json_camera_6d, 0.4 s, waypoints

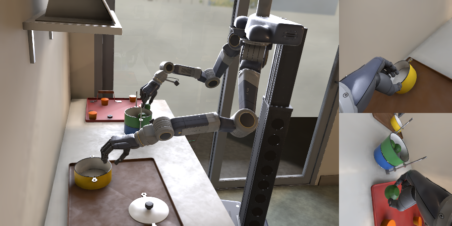R -128 -43 1734, -32 82 48, -53 27 -81, 25, tips 15 19 124, 15 73 125, 7 44 64, -10 42 57, -22 41 52. L -216 174 1179, -45 83 34, 89 41 17, 24, tips 15 -27 124, 21 -67 126, 4 -66 125, -13 -67 122, -28 -69 109. Base. Camera 706, 9 -92 -37
{"right": {"position": [-0.128, -0.043, 1.734], "rotation": [0.789, 0.508, -0.345, -0.526, 0.271, -0.806], "gripper": 0.025, "thumb": [0.015, 0.019, 0.124], "index": [0.015, 0.073, 0.125], "middle": [0.007, 0.044, 0.064], "ring": [-0.010, 0.042, 0.057], "little": [-0.022, 0.041, 0.052]}, "left": {"position": [-0.216, 0.174, 1.179], "rotation": [-0.002, -0.377, 0.926, 0.894, 0.415, 0.171], "gripper": 0.024, "thumb": [0.015, -0.027, 0.124], "index": [0.021, -0.067, 0.126], "middle": [0.004, -0.066, 0.125], "ring": [-0.013, -0.067, 0.122], "little": [-0.028, -0.069, 0.109]}, "base": [0.000, 0.000, 0.000]}

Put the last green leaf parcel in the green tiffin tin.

{"right": {"position": [-0.095, -0.066, 1.652], "rotation": [0.791, 0.506, -0.345, -0.526, 0.273, -0.806], "gripper": 0.010, "thumb": [0.016, 0.034, 0.121], "index": [0.017, 0.058, 0.122], "middle": [0.007, 0.045, 0.062], "ring": [-0.011, 0.042, 0.057], "little": [-0.021, 0.041, 0.051]}, "left": {"position": [-0.216, 0.174, 1.179], "rotation": [-0.002, -0.378, 0.926, 0.894, 0.415, 0.171], "gripper": 0.024, "thumb": [0.015, -0.027, 0.124], "index": [0.021, -0.067, 0.126], "middle": [0.004, -0.066, 0.125], "ring": [-0.013, -0.067, 0.122], "little": [-0.028, -0.069, 0.109]}, "base": [0.000, 0.000, 0.000]}
